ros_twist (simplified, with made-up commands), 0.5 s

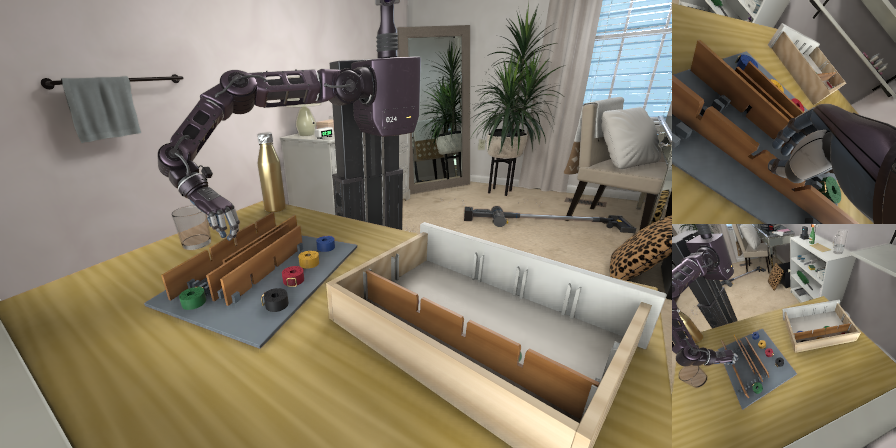R 294 -578 79, 3 3 -100, 76 65 5, 12, tips 13 27 105, 20 51 105, 5 52 106, -9 34 55, -18 32 50. Base. Camera 1065 -594 391, -86 32 -39, 38 92 -7

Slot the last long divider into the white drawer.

twist: {linear: {x: 0.000, y: 0.000, z: -0.033}, angular: {x: 0.00, y: 0.00, z: 0.00}}
gripper: {position: 0.001}
thumb: {thumb_x: 0.000, thumb_y: 0.011, thumb_z: 0.001}
index: {index_x: -0.001, index_y: -0.011, index_z: 0.000}
middle: {middle_x: -0.001, middle_y: -0.012, middle_z: 0.002}
ring: {ring_x: 0.000, ring_y: 0.000, ring_z: 0.000}
little: {little_x: 0.000, little_y: 0.000, little_z: 0.000}
cmd_vel: {linear: {x: 0.000, y: 0.000}, angular: {z: 0.000}}
